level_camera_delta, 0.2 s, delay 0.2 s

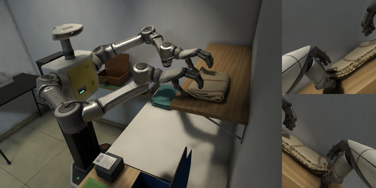R 184 402 673, 67 70 -24, 66 -71 -23, 58, tips 12 12 134, 25 87 135, 7 86 135, -12 87 131. L 283 403 862, 58 71 -41, -58 71 41, 57, tips 12 -13 134, 25 -86 135, 6 -86 135, -11 -87 131. Base. Camera 904, -5 52 85, 100 10 0

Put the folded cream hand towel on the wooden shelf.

R483500496t500500500i500500500m500500500r500500500 L495500517500500500504t499504500i500500500m500500500r500500500
